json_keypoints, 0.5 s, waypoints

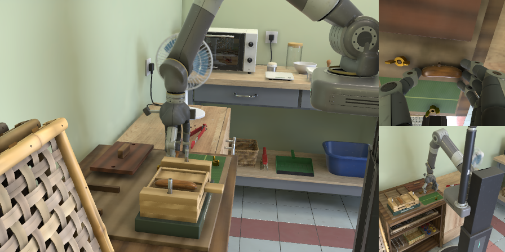R 572 58 35, 1 -1 -100, 14 -99 1, 98, tips 0 -62 176, 30 52 178, 0 60 178, -30 52 178. Base. Camera 185 1345 545, 24 -92 -30, -96 -26 3
{"arm": {"points": [571.0, 60.1, 155.0, 564.0, 117.1, 34.2, 580.1, -0.3, 35.9], "thumb": [0.0, -61.8, 176.4], "index": [30.3, 51.6, 178.2], "middle": [0.0, 59.9, 178.1], "ring": [-30.3, 51.6, 178.1]}, "base": [0.0, 0.0, 0.000]}

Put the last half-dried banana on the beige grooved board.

{"arm": {"points": [571.4, 60.2, 154.8, 564.5, 106.7, 33.6, 579.0, 7.6, 36.1], "thumb": [0.0, -54.1, 176.1], "index": [30.3, 47.7, 178.2], "middle": [0.0, 50.3, 177.8], "ring": [-30.3, 48.2, 178.1]}}
